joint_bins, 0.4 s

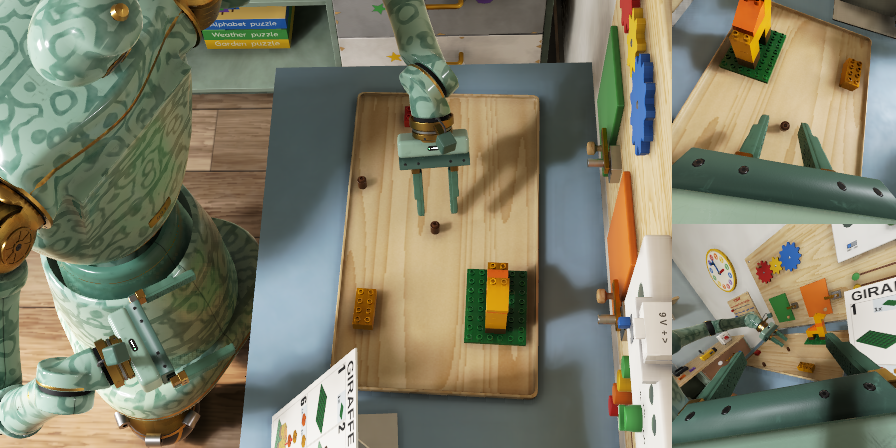R joints 18 31 20 142 -106 78 -38, 443 -178 978, 48 88 -7, 86 -48 -17, 110. L joints 86 64 -82 109 -106 52 -30, 575 220 779, 35 -52 -78, -84 -55 -1, 42. Torso joints 164. Base. Camera 1046 -554 2356, -33 37 -87, 84 53 -10

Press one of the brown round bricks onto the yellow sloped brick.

128 128 128 128 128 128 128 255 126 126 128 127 126 125 130 85 128 128 128 128
